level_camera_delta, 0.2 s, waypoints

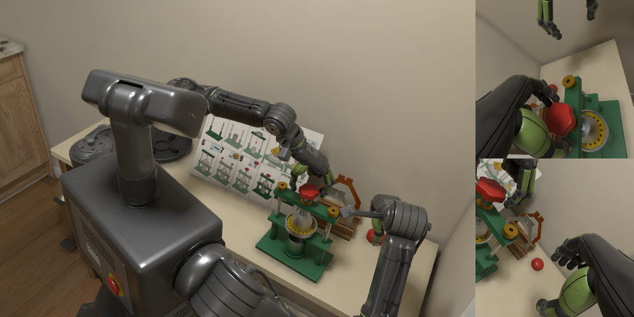R 377 702 652, 12 98 18, 21 -20 96, 62, tips 15 8 124, 21 85 125, 4 85 125, -13 86 122, -28 88 109. L 236 712 787, -1 100 1, -99 -1 13, 61, tips 15 -9 124, 23 -85 125, 7 -84 125, -10 -40 64, -21 -40 58. Base. Camera 977, 4 62 78, 100 -7 0

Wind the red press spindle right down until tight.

R501500500500500500501t500500500i500500500m500500500r500499500 L501500500499406499499t500501500i500500500m500499500r500500501l500500502 B500500500
